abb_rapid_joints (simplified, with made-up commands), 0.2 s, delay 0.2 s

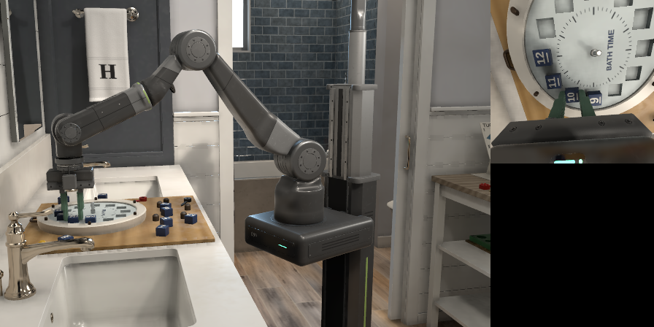R joints 14 53 61 0 66 100, 650 -214 951, 0 0 -100, -91 41 0, 25. Torso joints 488. Base. Camera 1070 1091 1315, -59 -79 -17, -80 60 0
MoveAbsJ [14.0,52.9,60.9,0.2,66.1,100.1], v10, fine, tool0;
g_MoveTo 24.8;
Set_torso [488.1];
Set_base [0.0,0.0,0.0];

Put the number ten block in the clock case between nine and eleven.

MoveAbsJ [14.0,52.9,61.1,0.2,66.1,100.1], v10, fine, tool0;
g_MoveTo 39.8;
Set_base [-0.1,0.0,0.0];
